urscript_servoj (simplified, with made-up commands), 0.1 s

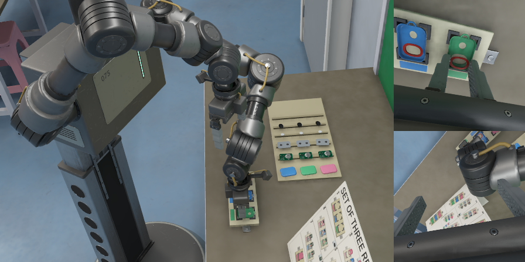R joints 143 -8 -131 102 -32 42 -157, 457 8 421, 0 0 -100, 0 100 0, 110. L joints 73 5 -109 88 -69 -16 23, 445 50 36, 0 0 -100, 51 -86 0, 28. Torso joints 843. Camera 986 -834 1349, -44 59 -68, 85 52 -11
right: servoj([2.4903, -0.1382, -2.2845, 1.7744, -0.5515, 0.7404, -2.7439])
right: rq_move(0)
left: servoj([1.2747, 0.0950, -1.9003, 1.5315, -1.1991, -0.2816, 0.4012])
left: rq_move(189)
set_torso([0.843])

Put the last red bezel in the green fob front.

left: servoj([1.2676, 0.0929, -1.9018, 1.5207, -1.1942, -0.2844, 0.4017])
left: rq_move(193)
